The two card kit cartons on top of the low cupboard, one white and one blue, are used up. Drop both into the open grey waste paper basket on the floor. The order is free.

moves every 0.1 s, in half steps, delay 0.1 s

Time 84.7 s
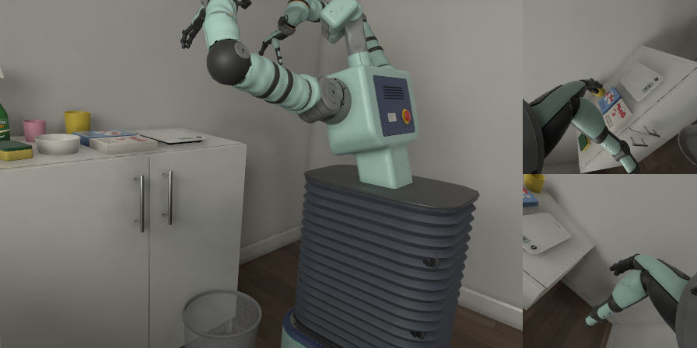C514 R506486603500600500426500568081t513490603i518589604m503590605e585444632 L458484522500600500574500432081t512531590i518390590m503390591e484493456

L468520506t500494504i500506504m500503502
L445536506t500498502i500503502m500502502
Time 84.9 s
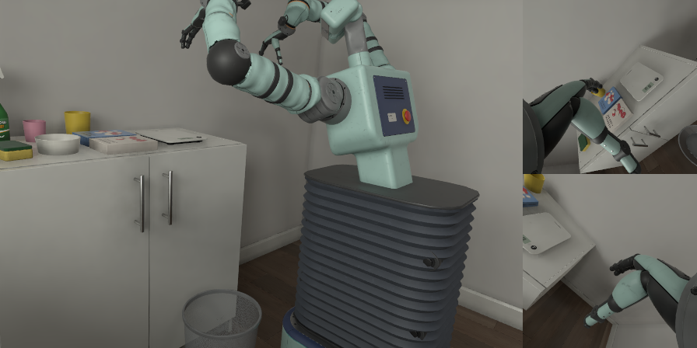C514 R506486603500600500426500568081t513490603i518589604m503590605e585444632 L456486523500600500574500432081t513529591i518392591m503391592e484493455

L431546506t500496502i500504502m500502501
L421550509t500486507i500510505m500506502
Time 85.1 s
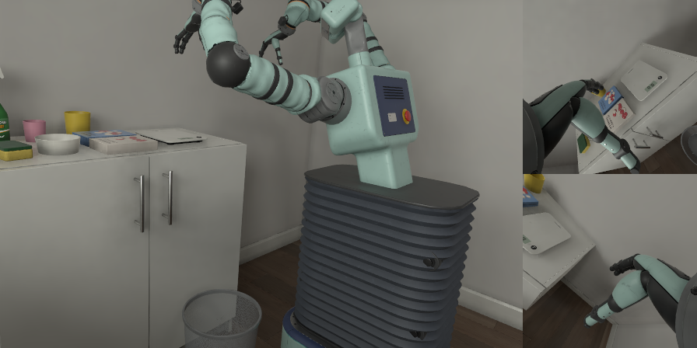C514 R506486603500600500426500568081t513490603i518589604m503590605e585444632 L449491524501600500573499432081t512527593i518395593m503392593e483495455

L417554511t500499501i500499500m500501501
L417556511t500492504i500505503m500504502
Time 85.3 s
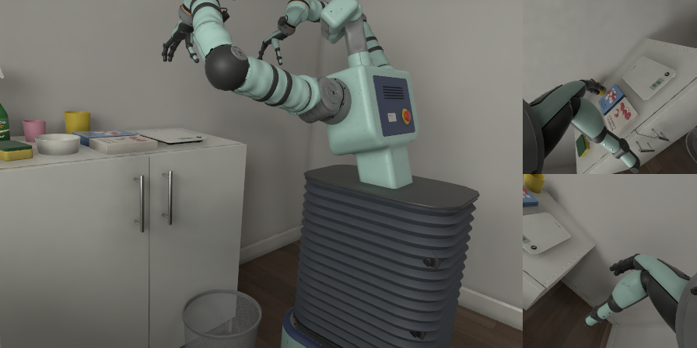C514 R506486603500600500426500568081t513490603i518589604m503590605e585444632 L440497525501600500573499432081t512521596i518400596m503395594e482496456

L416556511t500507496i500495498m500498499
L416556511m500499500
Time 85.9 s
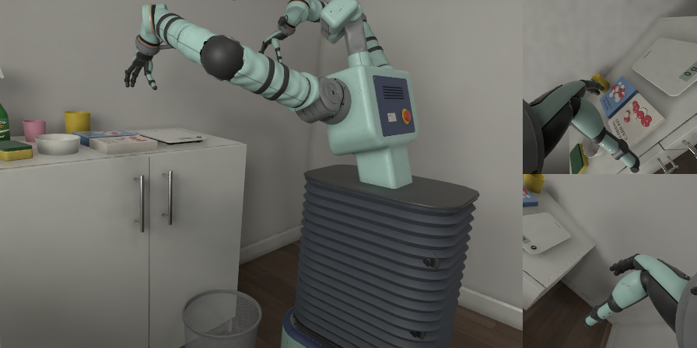C514 R506486603500600500426500568081t513490603i518589604m503590605e585444632 L412517529502600499573498432081t512526593i518395594m503394595e479486464

L451586504
L467584502
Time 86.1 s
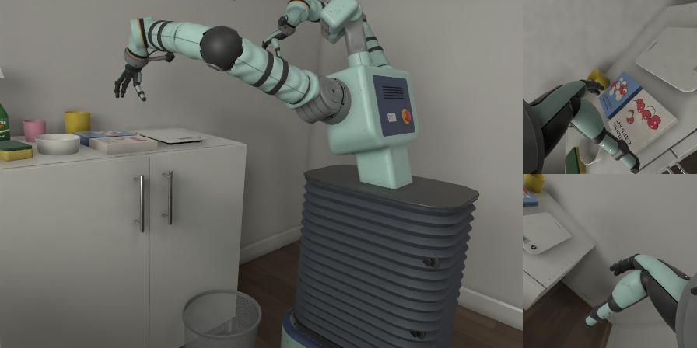C514 R506486603500600500426500568081t513490603i518589604m503590605e585444632 L405527530502600500573499432081t512526593i518395594m503394595e478482469

L484576501
L496564499501500504500
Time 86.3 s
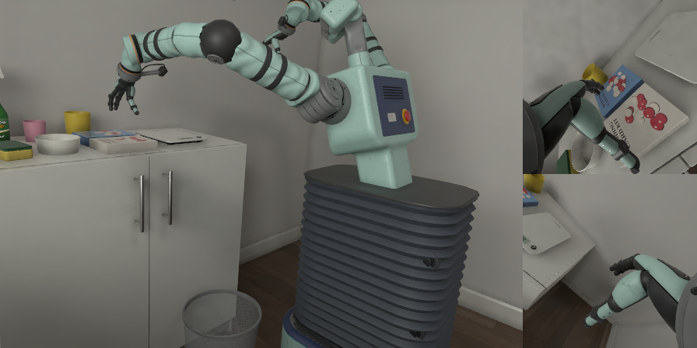C514 R506486604500600500426500568081t513490603i518589604m503590605e585444632 L402536530501600500573499432081t512526593i518395594m503394595e477481472

L502550499
L504530501
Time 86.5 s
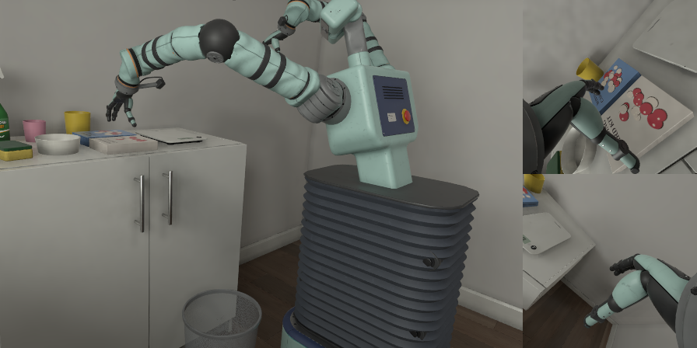C514 R506486603500600500426500568081t513490603i518589604m503590605e585444632 L401543530500600500573500432081t512526593i518395593m503394595e476481473

L504508501
hold
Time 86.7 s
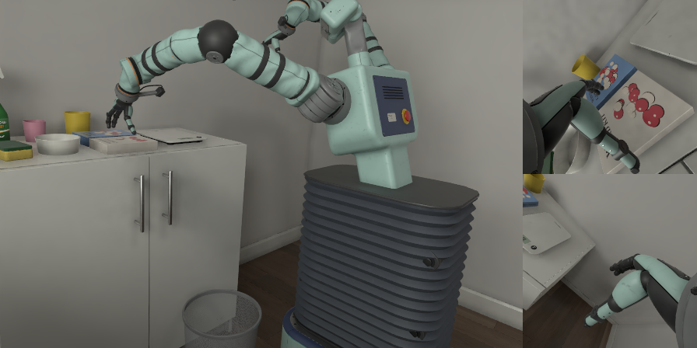C514 R506486603500600500426500568081t513490603i518589604m503590605e585444632 L401546530500600500573500432081t512526593i518395593m503394595e476481474

hold
L506496498
hold
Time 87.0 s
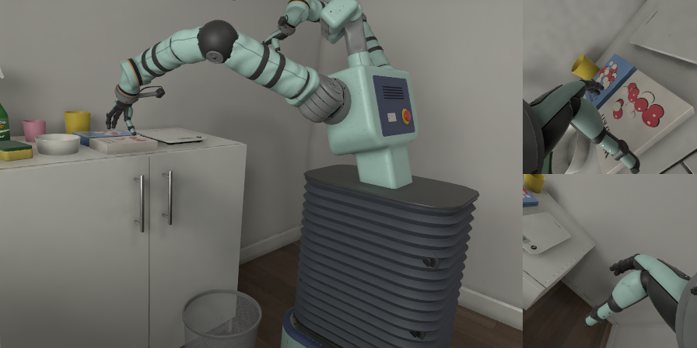C514 R506486603500600500426500568081t513490603i518589604m503590605e585444632 L401546530500600500573500432081t512526593i518395593m503394595e476481474

L508502500
L511510503
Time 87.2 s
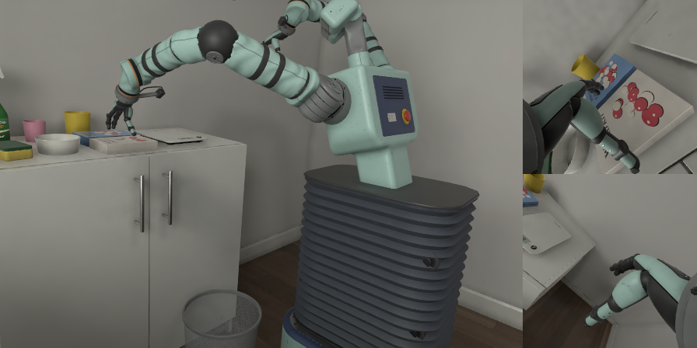C514 R506486603500600500426500568081t513490603i518589604m503590605e585444632 L401547530500600500573500432081t512526593i518395593m503394595e476481474

L511516501
L508520500
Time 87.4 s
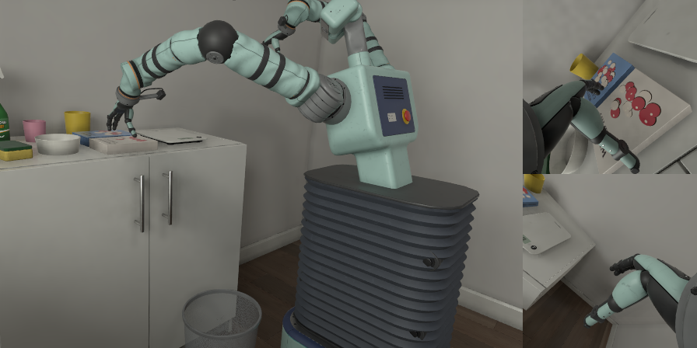C514 R506486603500600500426500568081t513490603i518589604m503590605e585444632 L402549530500600500573500432081t512526593i518395593m503394595e476482474

L506520500
L506514500
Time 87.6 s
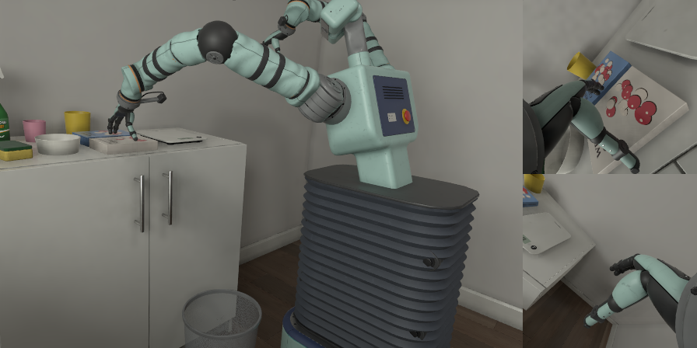C514 R506486603500600500426500568081t513490603i518589604m503590605e585444632 L402552530500600500573500432081t512526593i518395593m503394595e475482475

L506506498
L504500499
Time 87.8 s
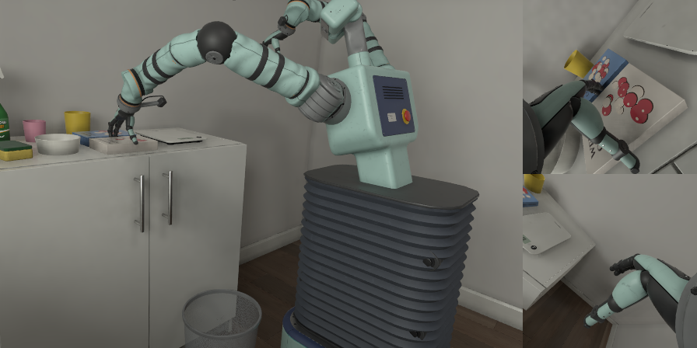C514 R506486603500600500426500568081t513490603i518589604m503590605e585444632 L402553530500600500573500432081t512526593i518394593m503394595e475482475

hold
hold
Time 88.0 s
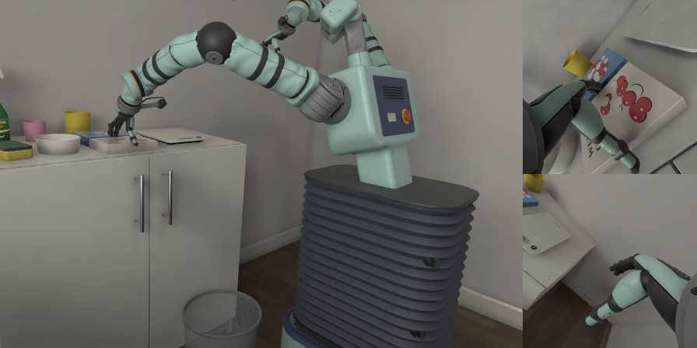C514 R506486603500600500426500568081t513490603i518589604m503590605e585444632 L402554530500600500573500432081t512526593i518394593m503394595e475482475

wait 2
L506494500
L508492500
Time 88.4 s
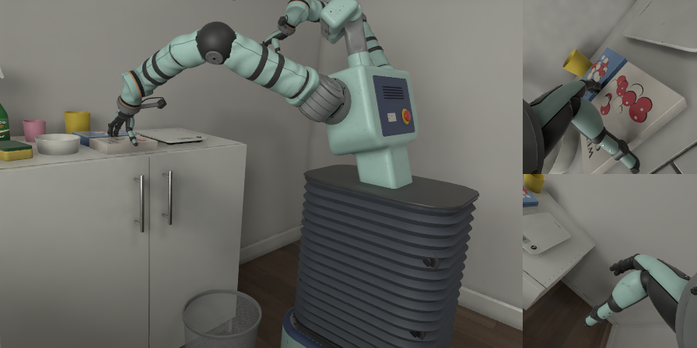C514 R506486603500600500426500568081t513490603i518589604m503590605e585444632 L402554530500600500573500432081t512526593i518394593m503394595e475482475

L508490500
L508492500
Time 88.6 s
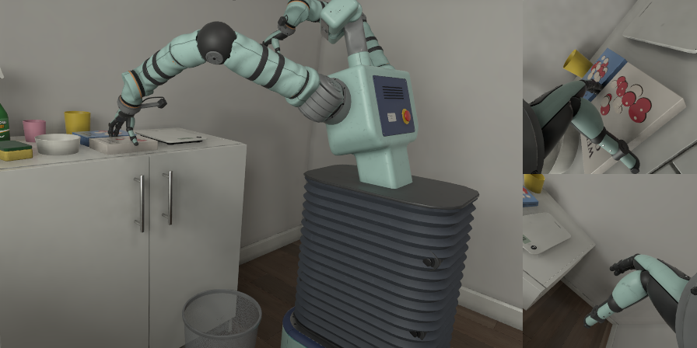C514 R506486603500600500426500568081t513490603i518589604m503590605e585444632 L403553530500600500573500432081t512526593i518394593m503394595e475482475

hold
hold
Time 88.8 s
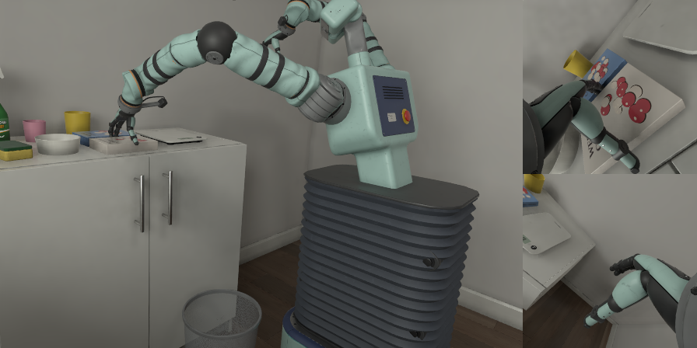C514 R506486603500600500426500568081t513490603i518589604m503590605e585444632 L403553530500600500573500432081t512526593i518394593m503394595e476482474

Li500501501m500501501
Lt501495504i500507505m500507505
Lt501489507i500512508m500512508
Li500501501m500500499
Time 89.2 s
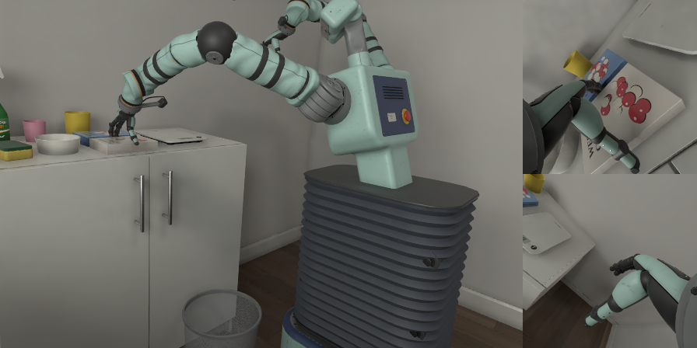C514 R506486603500600500426500568081t513490603i518589604m503590605e585444632 L403553530500600500573500432081t513525595i518397596m503397597e476482474

Li500496497
Lt500497502i500505502m500503500
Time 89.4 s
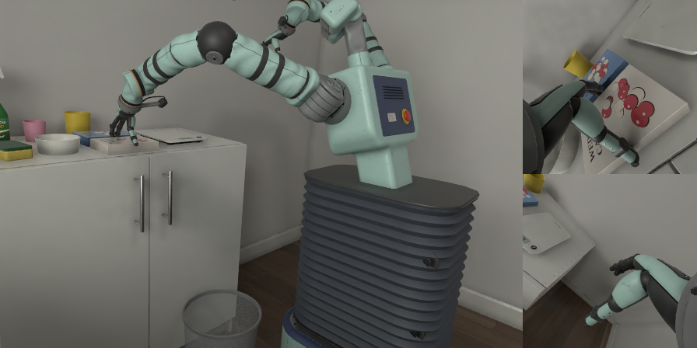C514 R506486603500600500426500568081t513490603i518589604m503590605e585444632 L403553530500600500573500432081t513521597i518398597m503399598e476482474

Lt500492503i500516506m500509504
Lt501481506i499522508m500514505
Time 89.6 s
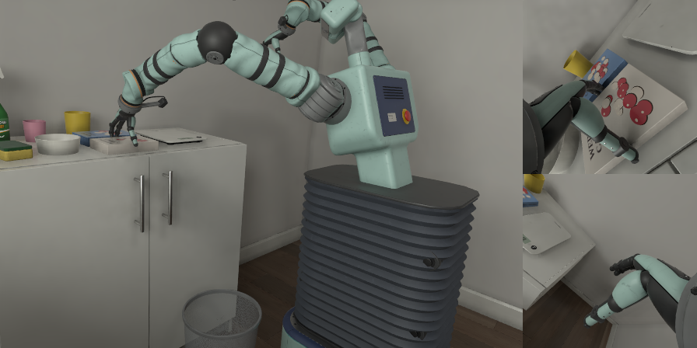C514 R506486603500600500426500568081t513490603i518589604m503590605e585444632 L403553530500600500573500432081t513519599i518398596m503398597e476482474

Lt501479506m500510503
Lt501476507i499518506m500510503
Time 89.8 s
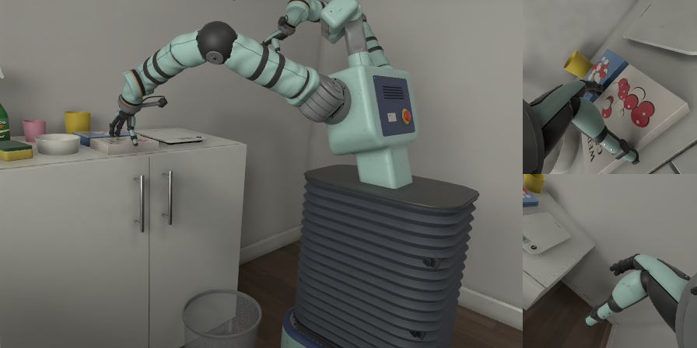C514 R506486604500600500426500568081t513490603i518589604m503590605e585444632 L403553530499600500573501432081t513520598i518402598m503401599e476482474

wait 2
Li500519506
hold
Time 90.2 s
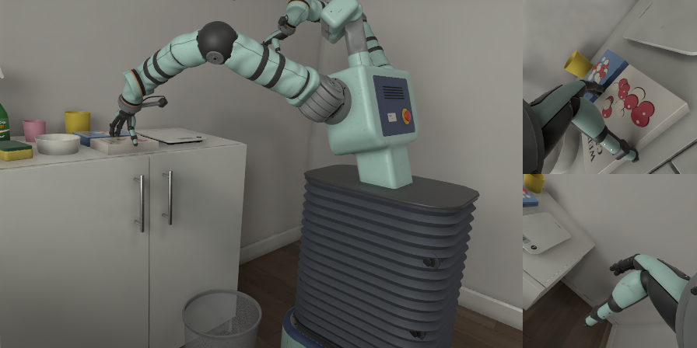C514 R506486603500600500426500568081t513490603i518589604m503590605e585444632 L403553530499600500573501432081t513519599i518401598m503401599e476482474

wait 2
L506478498
L506458498
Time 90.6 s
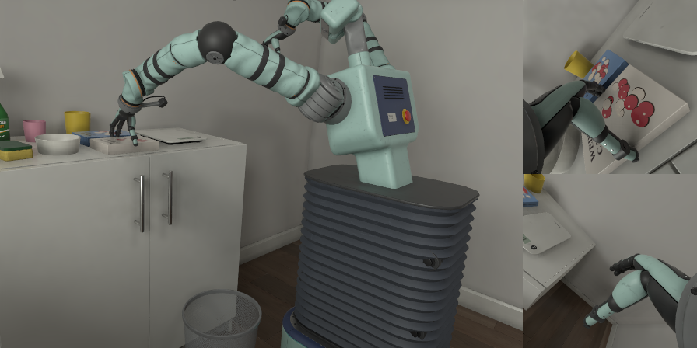C514 R506486603500600500426500568081t513490603i518589604m503590605e585444632 L403553530500600500573501432081t513519599i518401598m503401599e476482474

L509436495
L517422488t500476507
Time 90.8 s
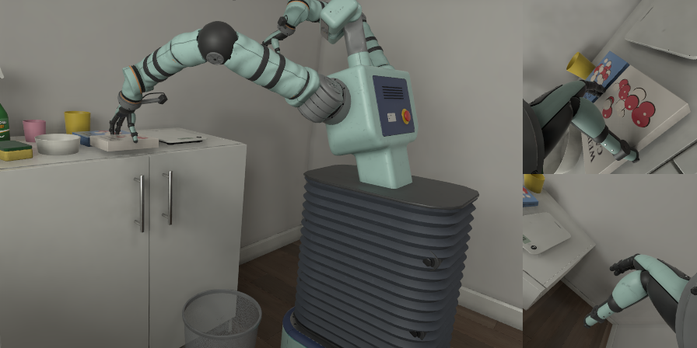C514 R506486603500600500426501568081t513490603i518589604m503590605e585444632 L403548530500600500573500432081t513519598i518402598m503401600e477482471

L537422470500504500500
L558436451499506498500e527590417
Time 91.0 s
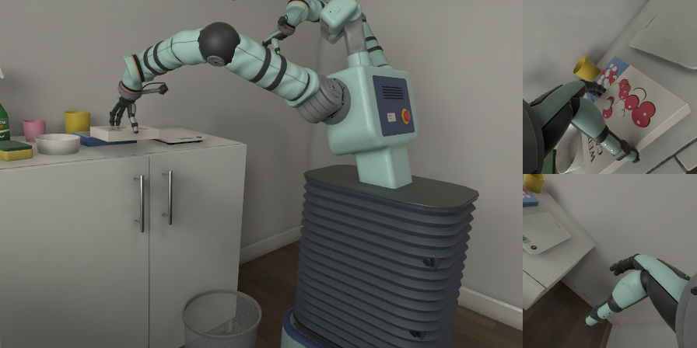C514 R506486604500600500426501568081t513490603i518589604m503590605e585444632 L405539528500600500573500432081t513519598i518402599m503402600e479488463

L572464434499506498500e537598422
L577484424499506498500
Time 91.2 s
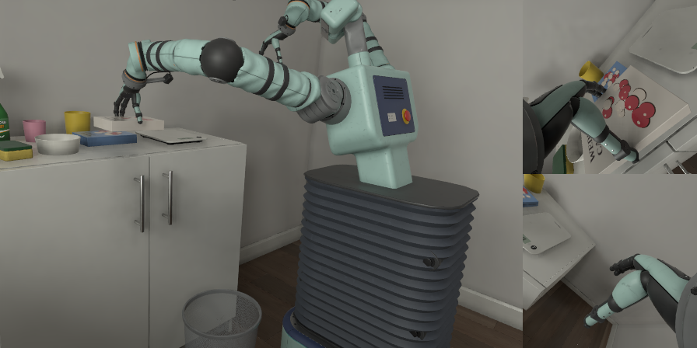C514 R506486603500600500426501568081t513490603i518589604m503590605e585444632 L411534522500600501571501430081t513519598i518402599m503402600e483500454

L579492422499506498500
L581496423498508499500
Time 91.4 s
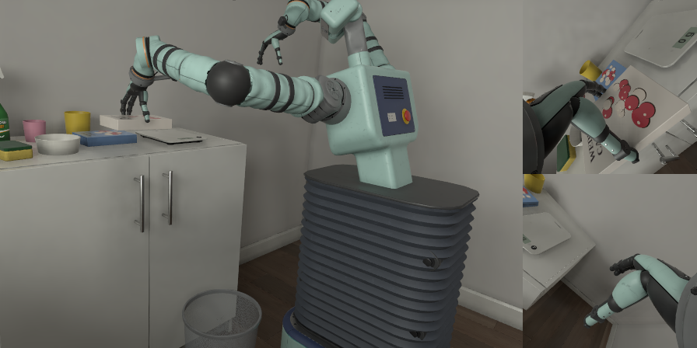C514 R506486603500600500426501568081t513490603i518589604m503590605e585444632 L419533514499600501570501429081t513519598i518402599m503402600e490510447

L582502425498508499500
L582508427499508498500
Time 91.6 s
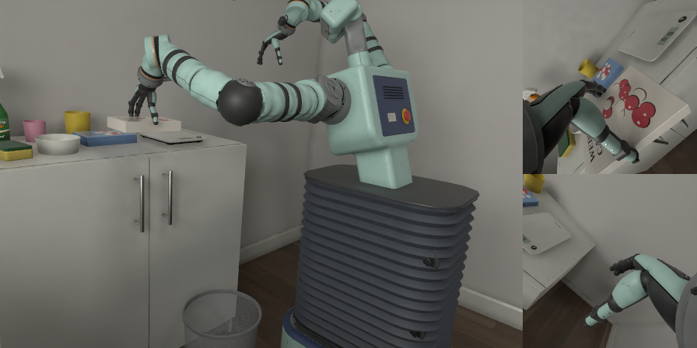C514 R506486603500600500426501568081t513490603i518589604m503590605e585444632 L428533505499600500568501427081t513519598i518402599m503402600e498517441

L581524431499508498500
L578540441498508499500
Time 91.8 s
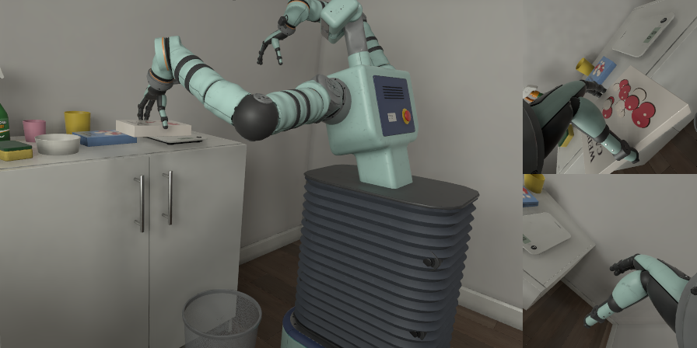C514 R506486603500600500426501568081t513490603i518589604m503590605e585444632 L437535497498600501566502425081t513519598i518402599m503402600e507523437

L572558455499510496500t500474507m500508502
L566574469499510496500
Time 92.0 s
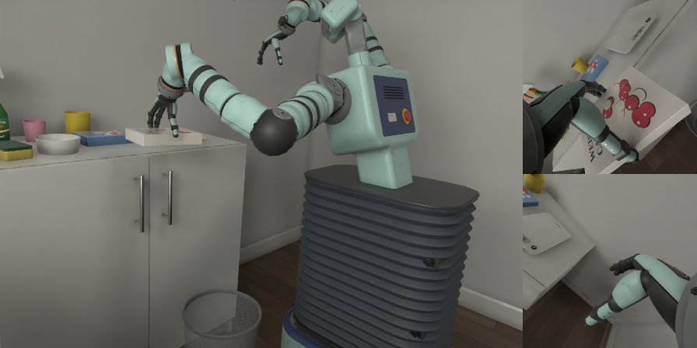C514 R506486603500600500426501568081t513490603i518589604m503590605e585444632 L445541491498600500564501423081t513519598i518402599m503402600e516529435

L556588485499508498500
L547594496499506498500e557574516
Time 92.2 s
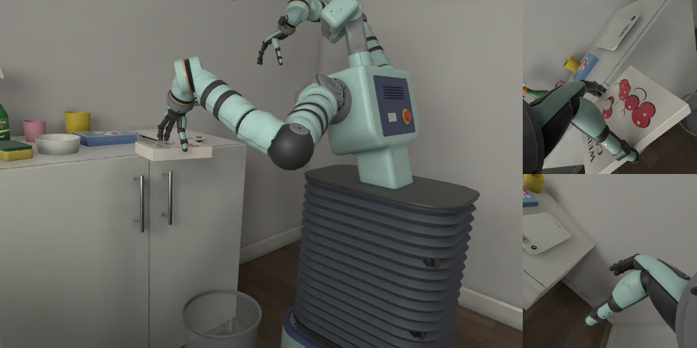C514 R506486603500600500426501568081t513490603i518589604m503590605e585444632 L451550488499600500561501421081t513519599i518402599m503401600e524536435

L536596508499506498500
L528598517
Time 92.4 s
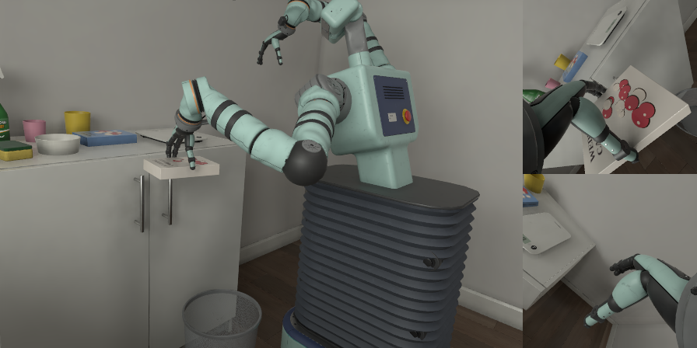C514 R506486603500600500426500568081t513490603i518589604m503590605e585444632 L456562489499600500559501420081t512519599i518402599m503401600e529545438

L525598522500504500500e535570539
L525598526500504500500e533572546
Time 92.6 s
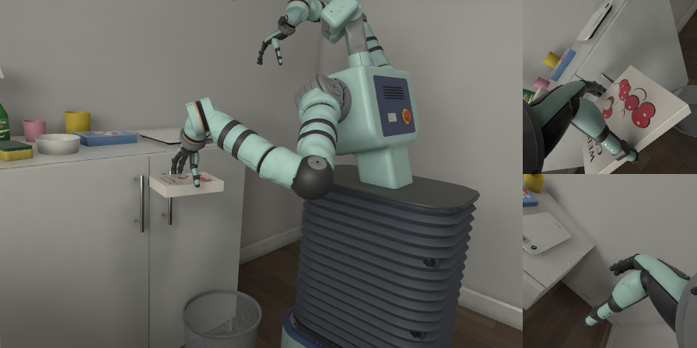C514 R506486603500600500426500568081t513490603i518589604m503590605e585444632 L458573491500600500558500419081t512519599i518402599m504401600e534553442

L523596527498504501500e532566551
L523594528500504500500t502474507e533560555
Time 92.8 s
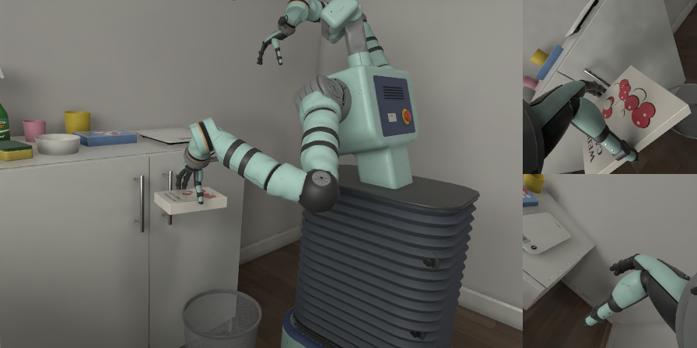C514 R506486603500600500426501568081t513490603i518589604m503590605e584444632 L460585494500600500557500418081t512519599i518402599m504401600e538560448

L526594532500504500500e536554558
L527594534e537550560
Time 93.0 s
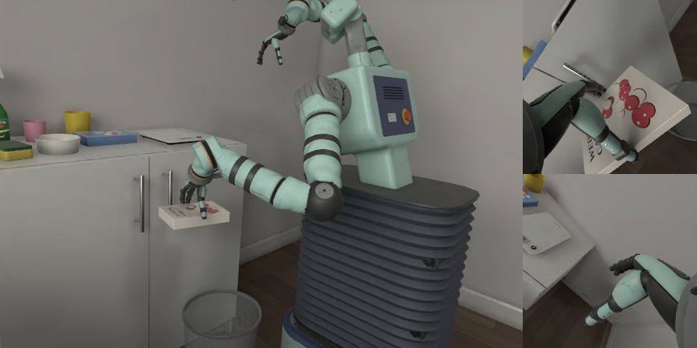C514 R506486603500600500426500568081t513490603i518589604m503590605e585444632 L463595497500600500556500417081t513519599i518402599m504401600e542566454

L528592536500502500500e535546560
L531590539e535540560
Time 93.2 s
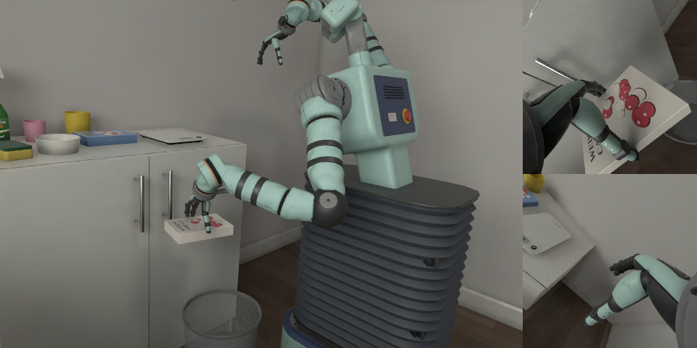C514 R506486603500600500426500568081t513490603i518589604m503590605e584444632 L465606501500600500555500416081t513519599i518402599m504401600e547572461

L534586544498502501500e531526547
L535584548e520508519
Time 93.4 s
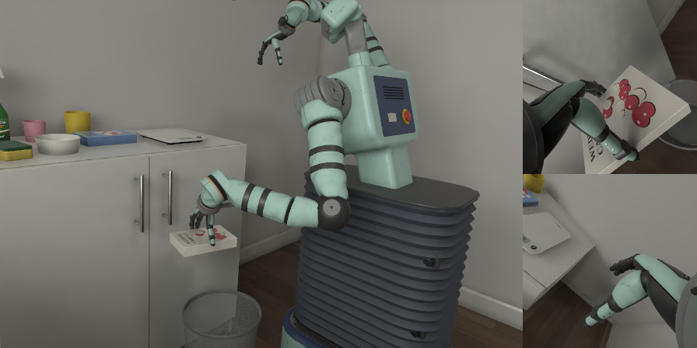C514 R506486604500600500426501568081t513490603i518589604m503590605e584444632 L469617505500600500554500416081t513519599i518402599m504401600e550575466

L538582549e509498501
L538582549e506502505
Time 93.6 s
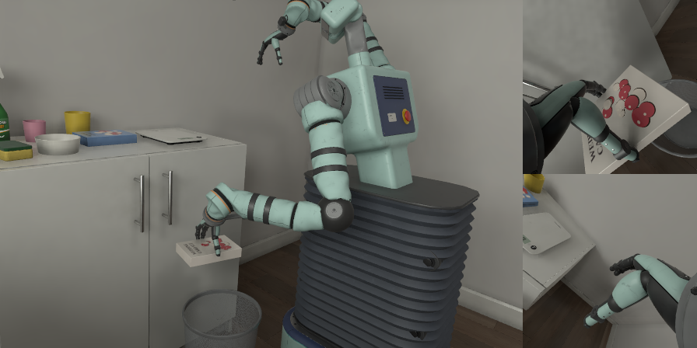C514 R506486604500600500426500568081t513490603i518589604m503590605e584444632 L472627511500600500554500416081t513519599i518402599m504401600e552575467

L534586544e497506509
L531590539e486508508
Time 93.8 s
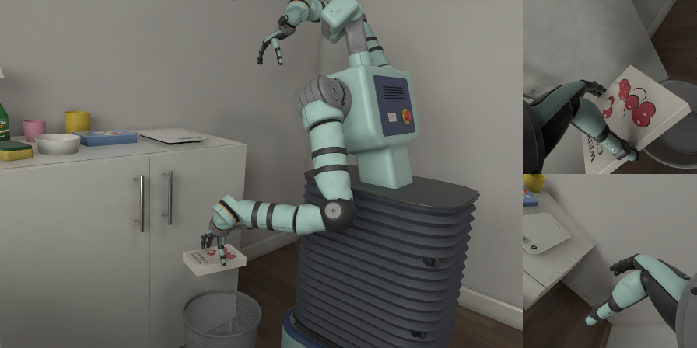C514 R506486603500600500426500568081t513490603i518589604m503590605e584444632 L476637516500600500554500416081t513519599i518402599m504401600e552575468

L526592530e477510513
L519592521e476518524
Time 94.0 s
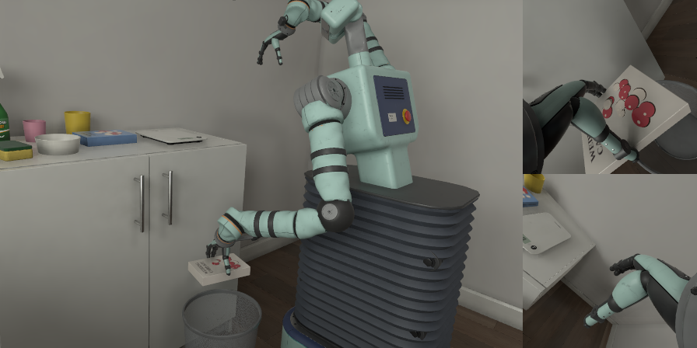C514 R506486604500600500426500568081t513490603i518589604m503590605e584444632 L479648521500600500554500416081t513519599i518402599m504401600e549576469

L512584511e473518529
L508574506e470516526
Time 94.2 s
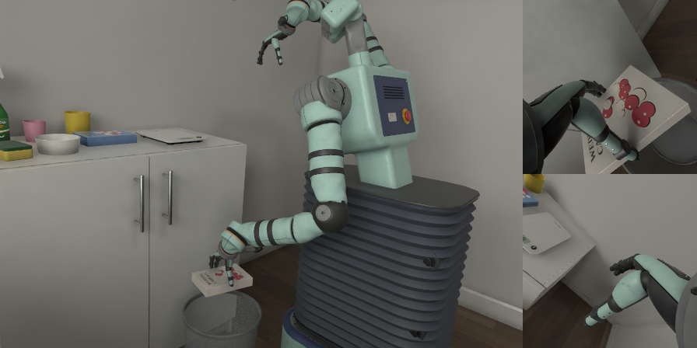C514 R506486603500600500426500568081t513490603i518589604m503590605e584444632 L481658523500600500554500416081t513519599i518402599m504401600e547579472

L503556503e471512521
L502542501e474510516
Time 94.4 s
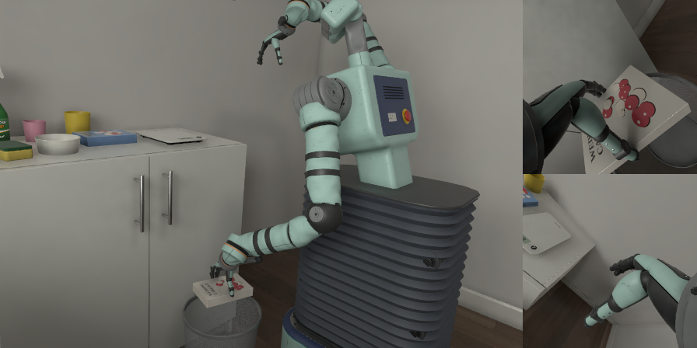C514 R506486603500600500426500568081t513490603i518589604m503590605e584444632 L482666523500600500554500416081t513519599i518402599m504401600e543580475

L500520500e484506509
Lt500473507m500507502e495502504
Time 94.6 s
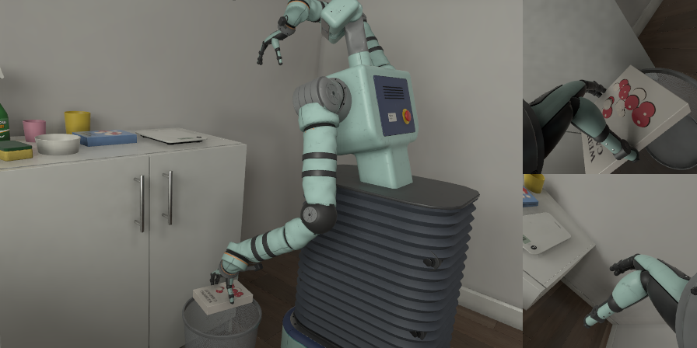C514 R506486603500600500426500568081t513490603i518589604m503590605e584444632 L482671524500600500554500416081t513519599i518402599m504401600e542580476

hold
hold
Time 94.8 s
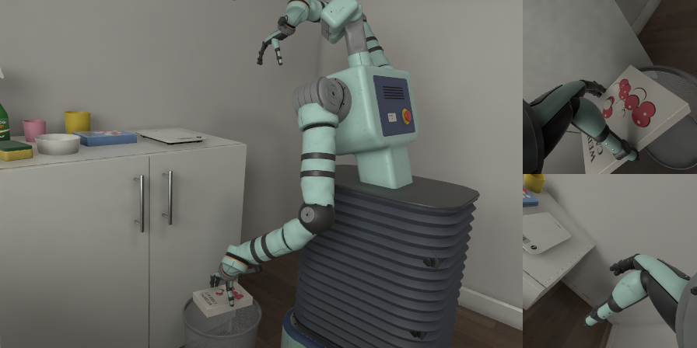C514 R506486603500600500426500568081t513490603i518589604m503590605e584444632 L482671523500600500554500416081t513519599i518402598m504401600e542580476

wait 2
L500496500
L498498501
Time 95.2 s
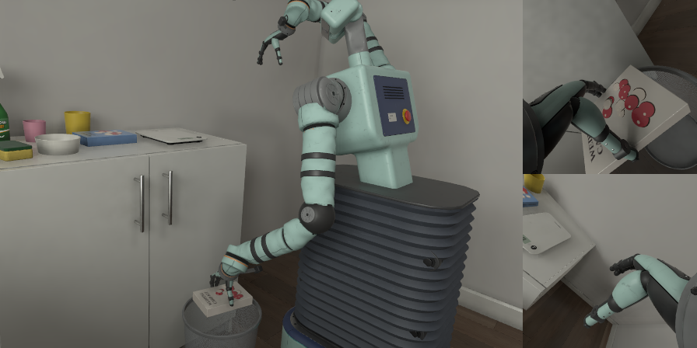C514 R506486603500600500426500568081t513490603i518589604m503590605e584444632 L481671523500600500554500416081t513519599i518402598m504401600e542580476

hold
hold
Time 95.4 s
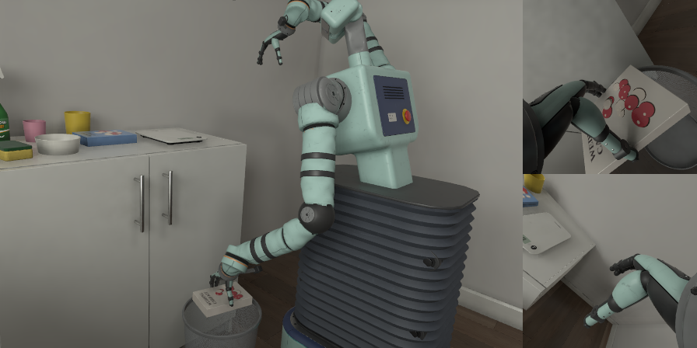C514 R506486603500600500426500568081t513490603i518589604m503590605e584444632 L481671524500600500554500416081t513519599i518402598m504401600e541581476

hold
Lt499484505i499511504m500505501
L500494500t500497501i500502501m500501500
L500492500t500501499i500499499m500499499
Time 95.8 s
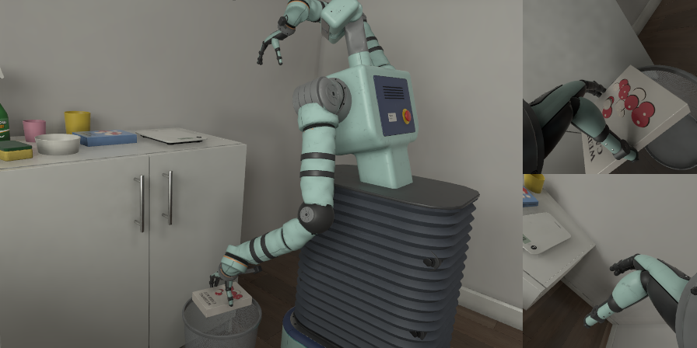C514 R506486603500600500426500568081t513490603i518589604m503590605e584444632 L481671524500600500554500416081t512519599i518401598m504400599e541581476

L502488499t498502499i500499499m500499499
L502468499502502501500t500502499i500498499m500498499
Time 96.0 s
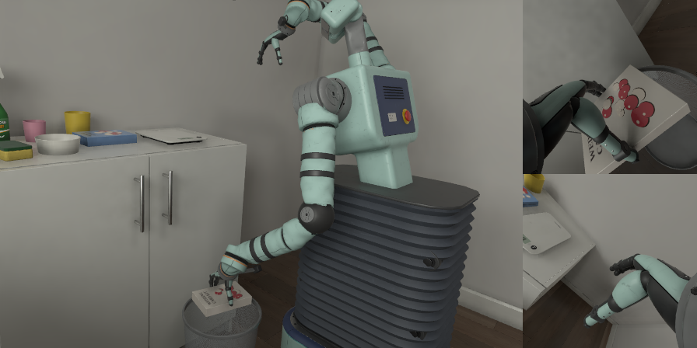C514 R506486603500600500426500568081t513490603i518589604m503590605e584444632 L481670523500600500554500416081t512520598i518400597m504400599e542580476

L501446498t499505496i500495496m500495496
L500426494505502503500t499505496m500495496
